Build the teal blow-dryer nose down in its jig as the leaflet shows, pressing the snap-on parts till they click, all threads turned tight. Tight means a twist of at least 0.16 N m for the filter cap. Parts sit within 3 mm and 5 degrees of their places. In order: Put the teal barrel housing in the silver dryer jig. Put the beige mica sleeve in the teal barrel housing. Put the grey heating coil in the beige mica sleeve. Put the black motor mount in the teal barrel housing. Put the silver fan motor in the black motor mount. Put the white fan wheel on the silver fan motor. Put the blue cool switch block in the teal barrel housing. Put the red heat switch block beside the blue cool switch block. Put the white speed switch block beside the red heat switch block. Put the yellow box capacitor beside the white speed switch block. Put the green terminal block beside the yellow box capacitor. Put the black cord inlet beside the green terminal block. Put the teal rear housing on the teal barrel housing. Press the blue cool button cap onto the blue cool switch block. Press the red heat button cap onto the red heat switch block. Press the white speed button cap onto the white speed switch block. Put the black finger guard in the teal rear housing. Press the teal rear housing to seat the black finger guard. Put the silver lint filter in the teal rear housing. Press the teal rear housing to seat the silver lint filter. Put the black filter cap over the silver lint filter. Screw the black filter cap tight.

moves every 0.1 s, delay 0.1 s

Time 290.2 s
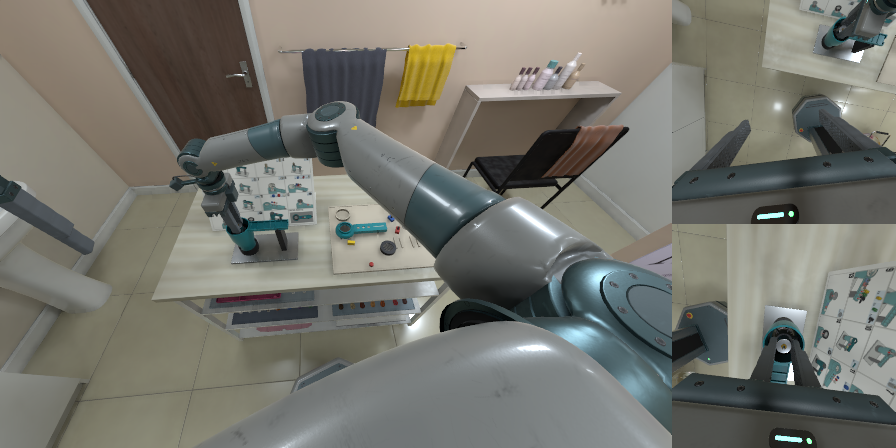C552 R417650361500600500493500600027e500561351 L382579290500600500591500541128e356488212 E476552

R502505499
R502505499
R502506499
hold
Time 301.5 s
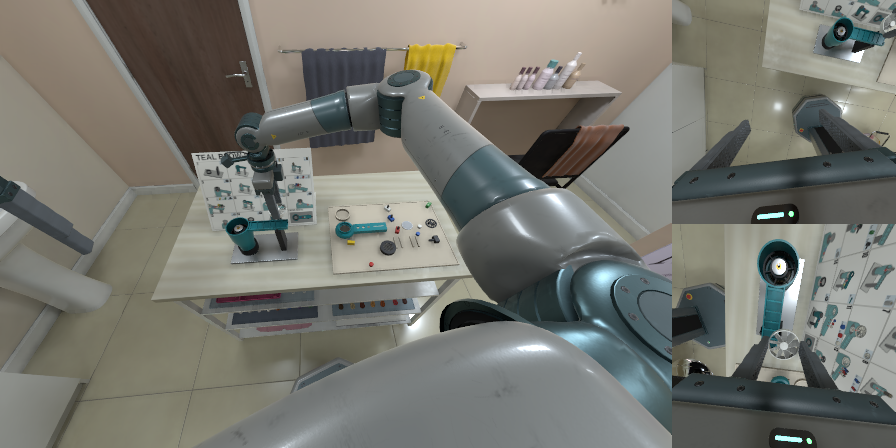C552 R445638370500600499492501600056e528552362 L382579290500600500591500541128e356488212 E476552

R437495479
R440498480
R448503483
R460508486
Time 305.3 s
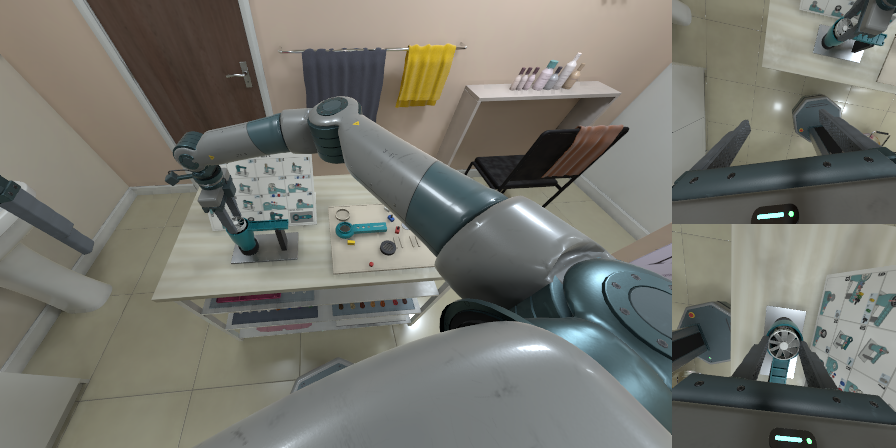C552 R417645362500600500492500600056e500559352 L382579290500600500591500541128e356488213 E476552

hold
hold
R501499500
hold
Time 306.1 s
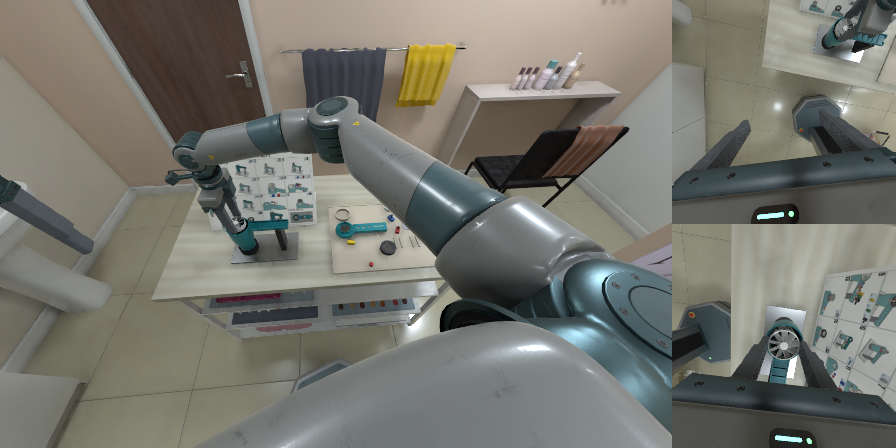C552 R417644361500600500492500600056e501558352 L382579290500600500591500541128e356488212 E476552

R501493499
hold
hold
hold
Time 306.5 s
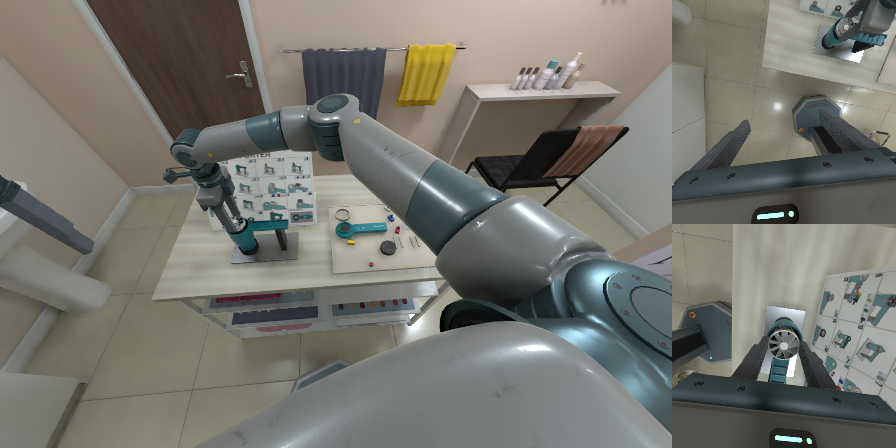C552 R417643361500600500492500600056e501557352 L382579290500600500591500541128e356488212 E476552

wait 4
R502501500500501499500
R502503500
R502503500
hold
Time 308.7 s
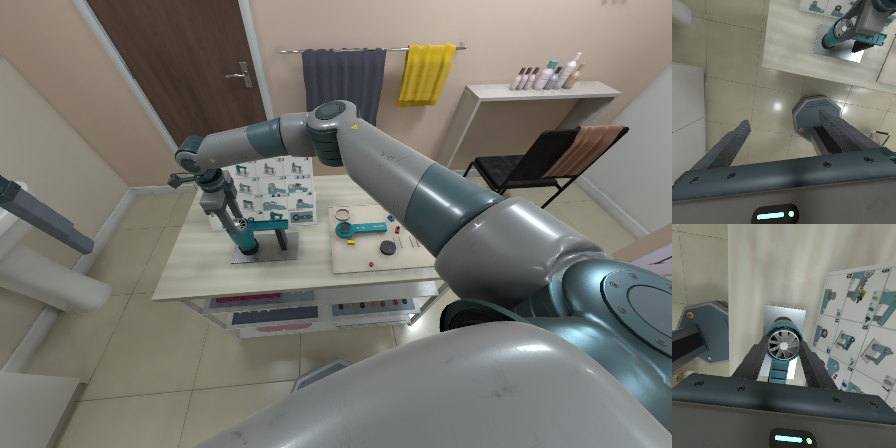C552 R417647362501600500493500600056e500560351 L382579290500600500591500541128e356488213 E476552

hold
hold
hold
R502503499
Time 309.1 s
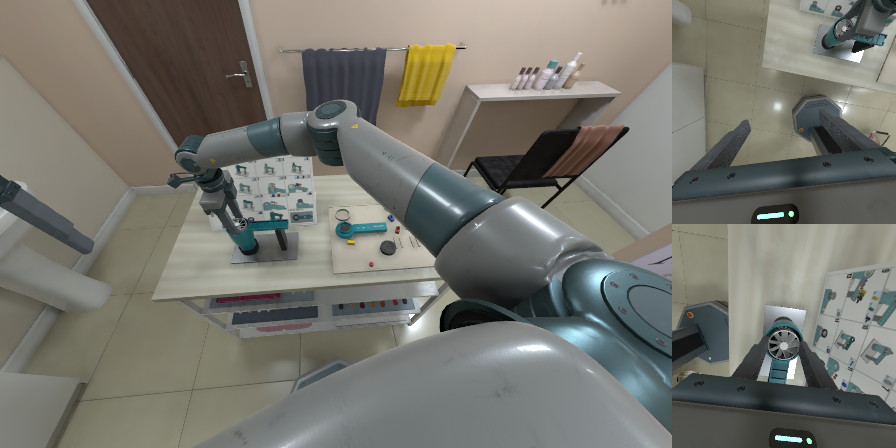C552 R418647362501600500493500600056e500560351 L382579290500600500591500541128e356488212 E476552

R501506499
R502510499
R502513499
R502513499
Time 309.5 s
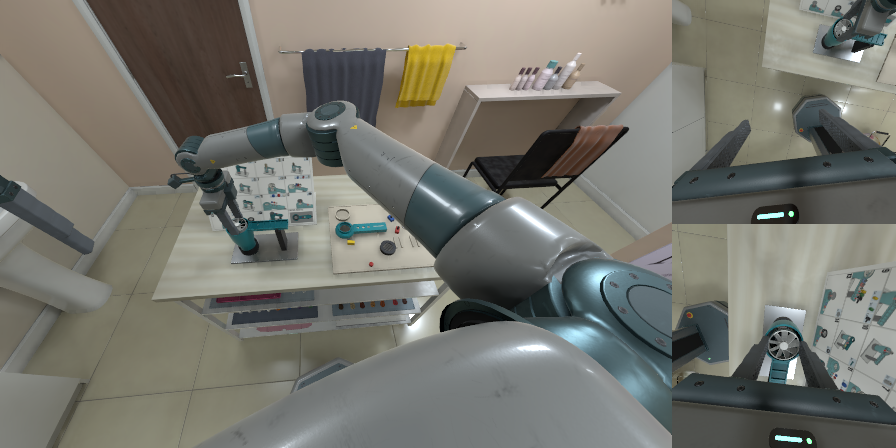C552 R417648362500600501493499600057e499561352 L382579290500600500591500541128e355488213 E476552

hold
R502508499
R502505499
R502501499
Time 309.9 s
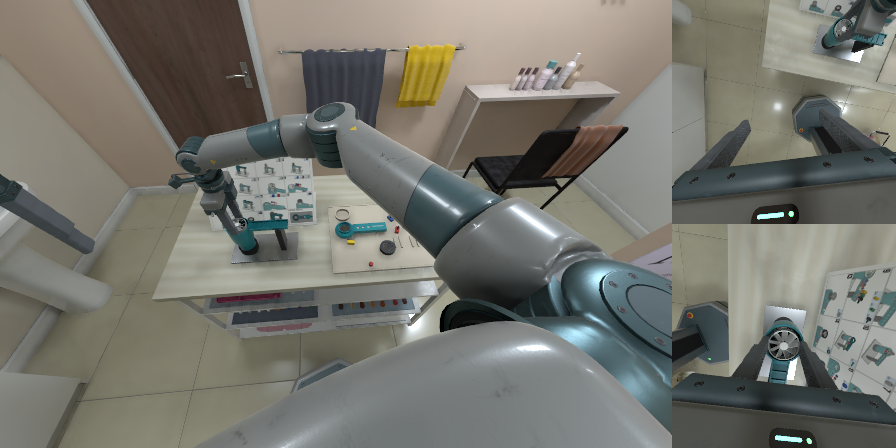C552 R417648362500600500493500600056e499561351 L382579291500600500591500541128e355488213 E476552

R502498499
hold
R502498499
hold
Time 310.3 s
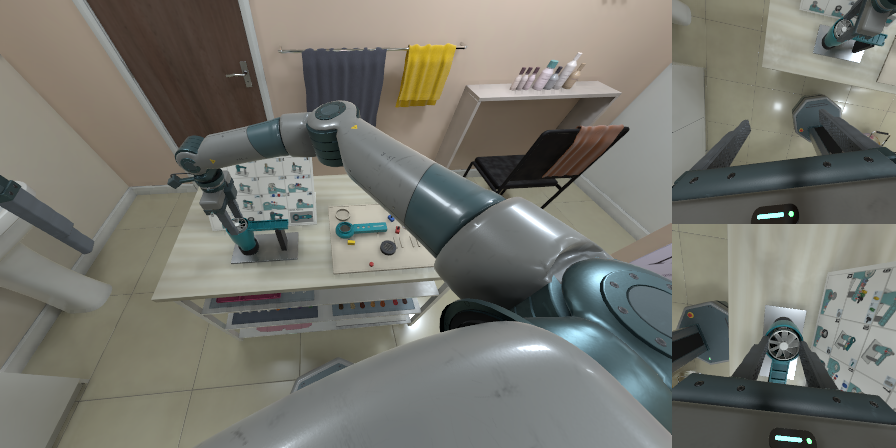C552 R418647362501600500493500600056e500560351 L382579290500600500591500541128e356488212 E476552

hold
hold
R502498499500500500510
hold
hold
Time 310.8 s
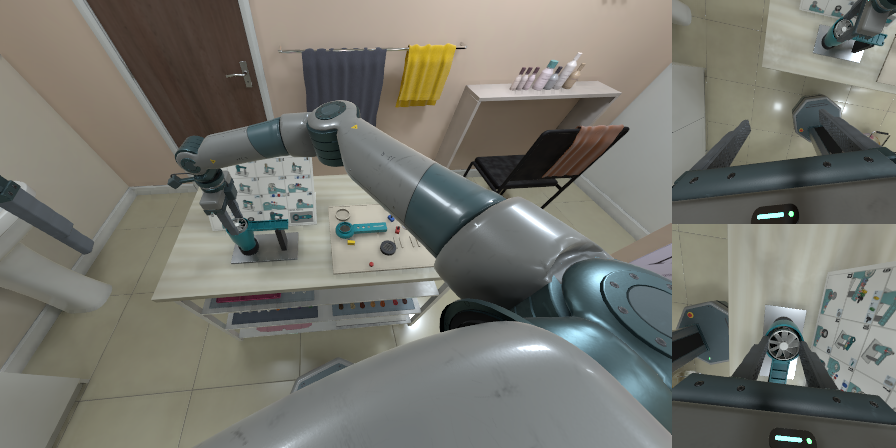C552 R418647362501600500493500600066e500560351 L382578290500600500591500541128e356488212 E476552

hold
R501499500
hold
hold
hold
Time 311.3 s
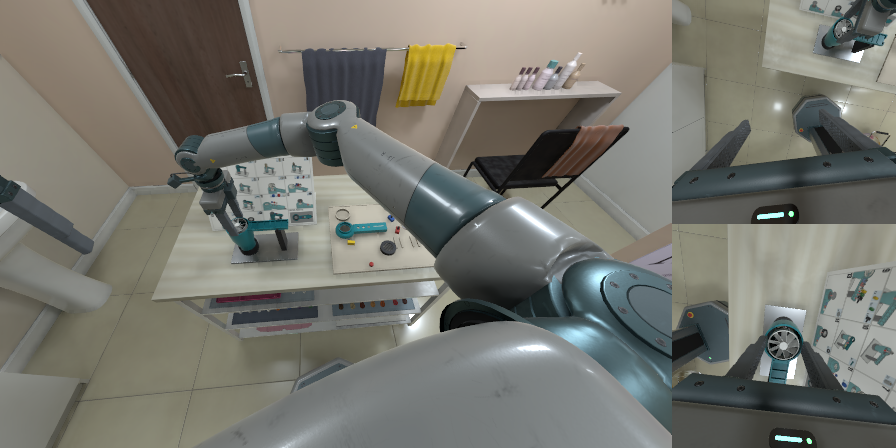C552 R418647362501600500493500600066e500560351 L382579290500600500591500541128e356488212 E476552

R502493499
R503486499
R508479501500499501500
R516477503500499500474
R533482508500497500500
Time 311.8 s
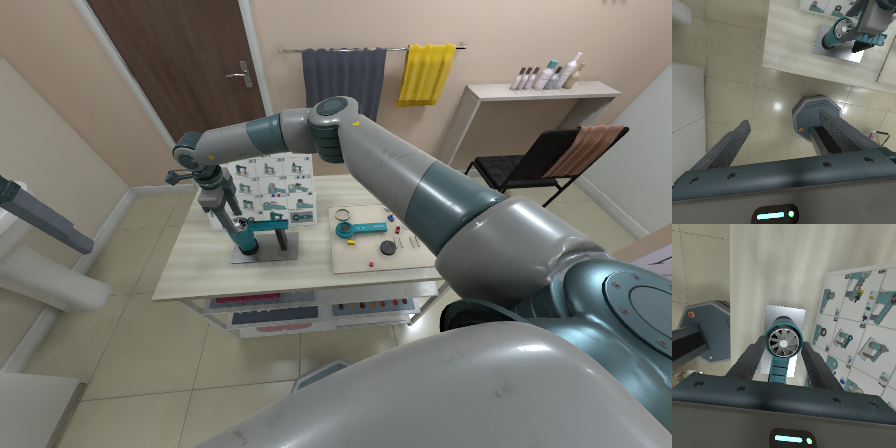C552 R419643362500600500492500600066e503557353 L383579290500600500591500541128e356488212 E476552

R548489511500496500500
R561498515500495500500
R566502516500494500500
R568505516499494500500
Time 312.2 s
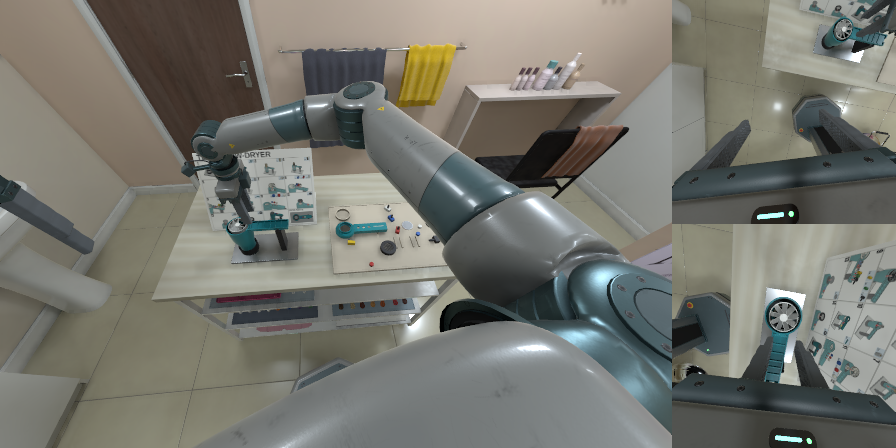C552 R434640366500600501488499599040e521554360 L383579290500600500591500541128e356488212 E476552

R569507516499494500500
R568508516499494500500
R568510516500494499500
R567512516500494499500e557503504
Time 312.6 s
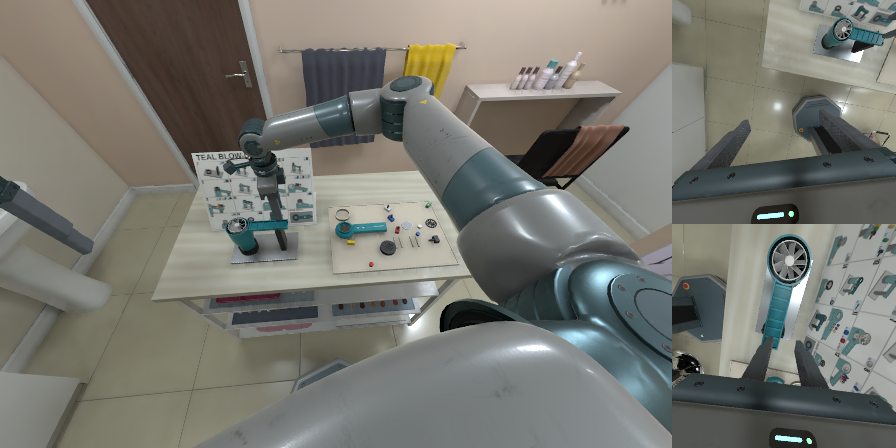C552 R457642372500600501480499598040e543554365 L382579290500600500591500541128e355488212 E476552

R567514516500494499500e557502501
R567516516499495500500e557505498
R567517516499495500500e554507496
R566517516500495500500e555508493
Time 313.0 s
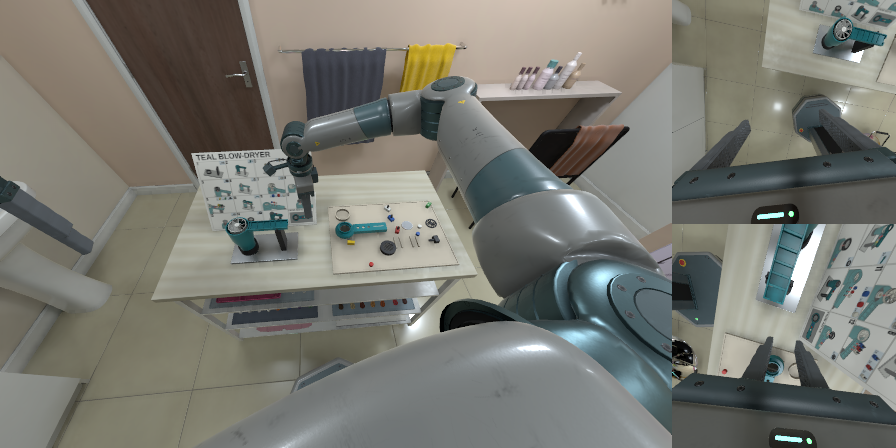C552 R480648378500600501474499597040e563556364 L382579290500600500591500541128e355488212 E476552

R566518515500494499500e552507491
R566517516500494500500e551505489
R566517516500494499500
R565518516500494500500
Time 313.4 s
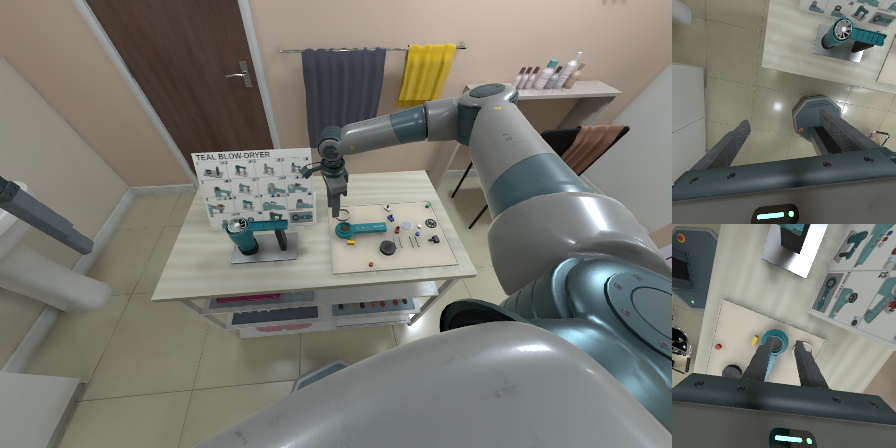C552 R502654383500600500467500594040e582557361 L382578290500600500591500541128e355489212 E476552

R565518515500494500500
R565517516500495500500
R566517516500495500500
R566517516500495499500
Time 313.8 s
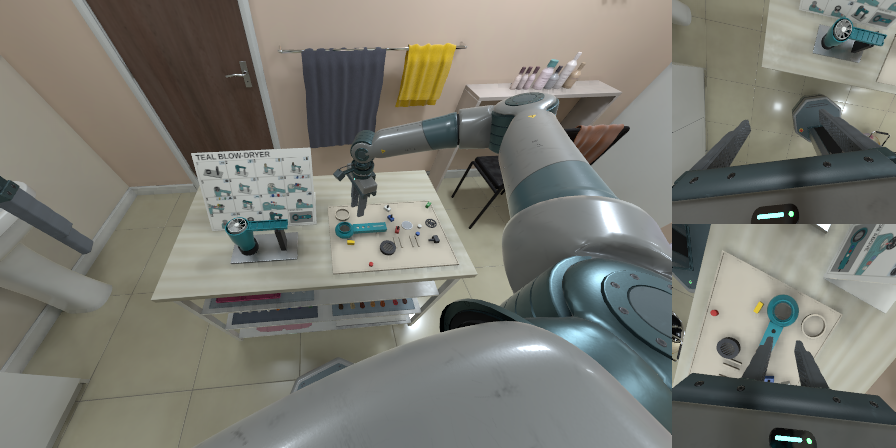C552 R524660389500600500461500592040e597559354 L382578290500600500591500541128e355488212 E476552

R564517515500494500500e532503483
R561516514501494499500
R555515513501495500500
R543511510
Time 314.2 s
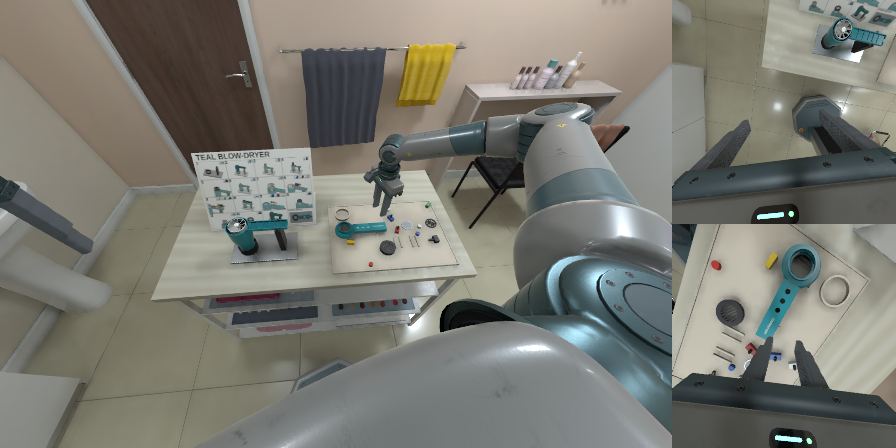C552 R543665394500600500455500589040e606560350 L382578290500600500591500541128e355488212 E476552

R529507507500498500500
R516503503
hold
hold
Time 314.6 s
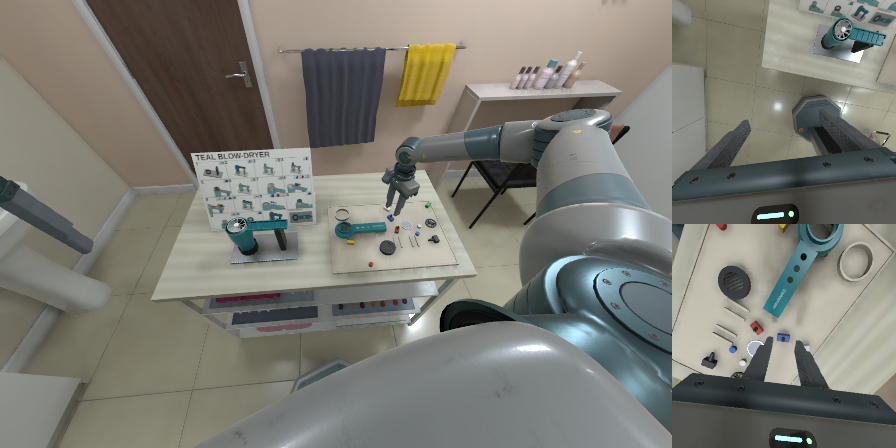C552 R556669397500600500452500588040e611561346 L382578290500600500591500541128e355488212 E476552

hold
hold
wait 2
R499499499
R498499499
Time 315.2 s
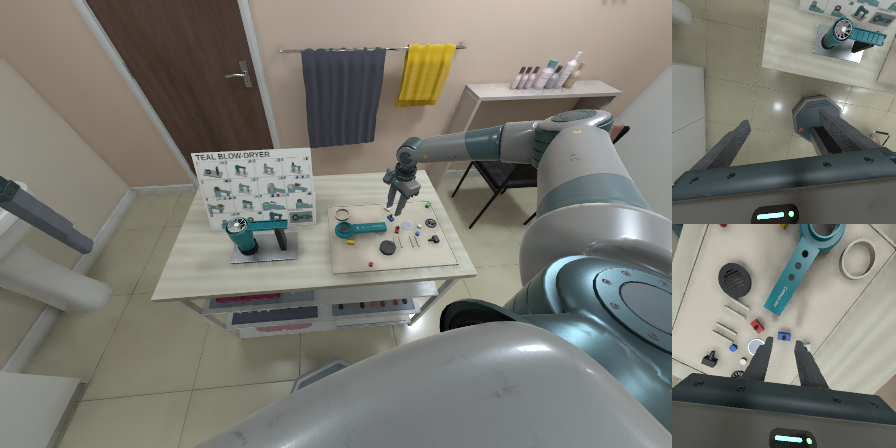C552 R556669397500600500452500588040e612561346 L382578290500600500591500541128e355488212 E476552

hold
hold
hold
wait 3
R500504498500499500500e495500503 Le499496505
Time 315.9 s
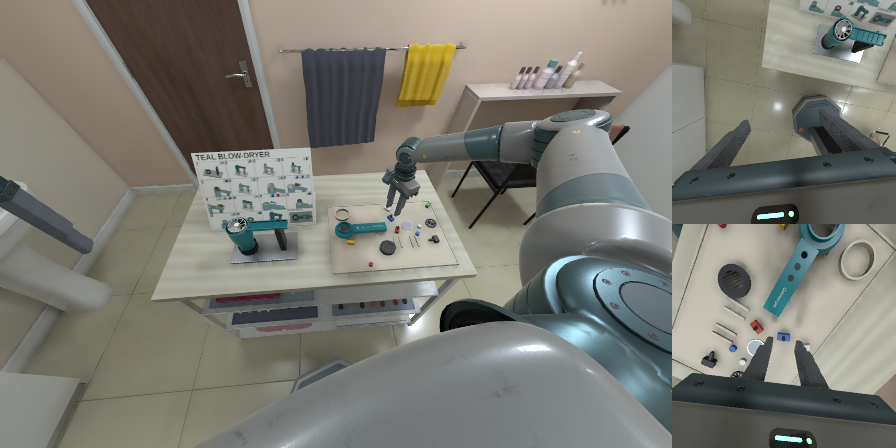C552 R555669397500600500452500588040e611561346 L382578290500600500591500541128e355488212 E476552

R501511498
R501520498
R500526499
R500525499
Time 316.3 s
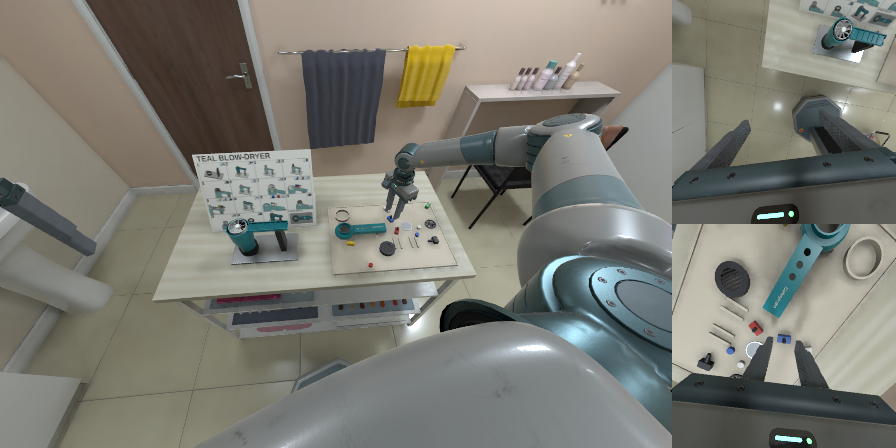C552 R556676397500600500451500587040e609565347 L382580290500600500591500541128e355489213 E476552

R500519499
R500511499
hold
hold
